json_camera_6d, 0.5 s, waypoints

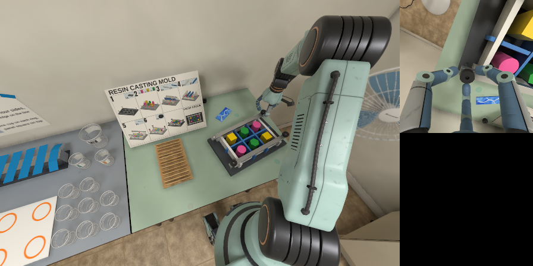R 344 -117 822, 0 55 84, -95 26 -17, 37, tips 0 -26 146, 24 13 147, -23 13 146. Base. Camera 1515, 0 -54 -84
{"arm": {"position": [0.344, -0.117, 0.822], "rotation": [0.308, 0.796, -0.522, -0.952, 0.256, -0.171], "gripper": 0.037, "thumb": [0.000, -0.026, 0.146], "index": [0.024, 0.013, 0.147], "middle": [-0.023, 0.013, 0.146]}, "base": [0.000, 0.000, 0.000]}

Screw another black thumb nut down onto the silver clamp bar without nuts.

{"arm": {"position": [0.344, -0.117, 0.822], "rotation": [0.807, 0.497, -0.319, -0.590, 0.674, -0.444], "gripper": 0.017, "thumb": [0.000, -0.015, 0.144], "index": [0.010, 0.006, 0.142], "middle": [-0.011, 0.006, 0.143]}, "base": [0.000, 0.000, 0.000]}
